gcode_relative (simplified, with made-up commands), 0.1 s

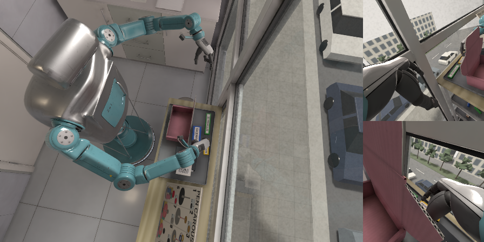R 589 -69 82, -15 43 -89, 92 39 3, 22, tips 15 21 125, 15 73 125, 6 43 73. L 539 314 219, 5 -39 -92, -90 37 -21, 52, tips 16 -1 124, 15 -93 125, 6 -43 74. Base. Camera 513 -334 1082, -4 33 -94, 98 18 3

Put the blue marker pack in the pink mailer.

T1 G91 G1 X-0.1 Y0.0 Z-0.6 A0.0 B0.0 C0.0 S24.4
T1 M100 (thumb) -0.1 -2.9 0.0
T1 M100 (index) -0.2 2.5 -0.2
T2 G91 G1 X0.0 Y0.0 Z0.0 A0.0 B0.0 C0.0 S52.3
